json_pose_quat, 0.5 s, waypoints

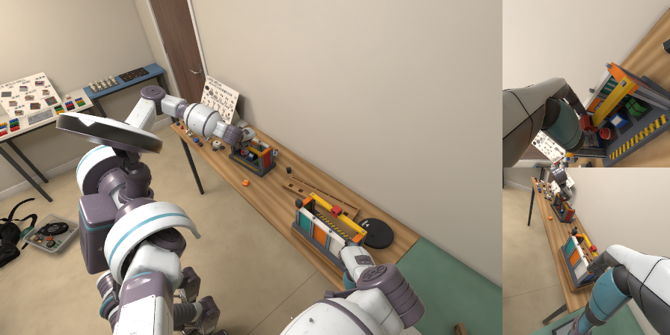R 430 -568 344, 0 0 -100, 71 70 0, 119, tips 21 -14 152, 30 130 154, 6 130 154. L 706 301 167, 3 51 -86, -98 -15 -13, 12, tips 22 -37 153, 23 -83 154, 9 -56 78. Camera 105 -689 1065, 39 62 -68, 78 -61 -11
{"right": {"position": [0.430, -0.568, 0.344], "rotation": [0.001, 0.384, 0.923, -0.001], "gripper": 0.119, "thumb": [0.021, -0.014, 0.152], "index": [0.030, 0.130, 0.154], "middle": [0.006, 0.130, 0.154]}, "left": {"position": [0.706, 0.301, 0.167], "rotation": [0.214, -0.742, 0.616, 0.155], "gripper": 0.012, "thumb": [0.022, -0.037, 0.153], "index": [0.023, -0.083, 0.154], "middle": [0.009, -0.056, 0.078]}}

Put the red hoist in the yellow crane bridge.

{"right": {"middle": [0.006, 0.130, 0.155]}, "left": {"position": [0.707, 0.301, 0.165], "rotation": [0.232, -0.736, 0.611, 0.175], "gripper": 0.000, "thumb": [0.024, -0.045, 0.151], "index": [0.024, -0.075, 0.152]}}
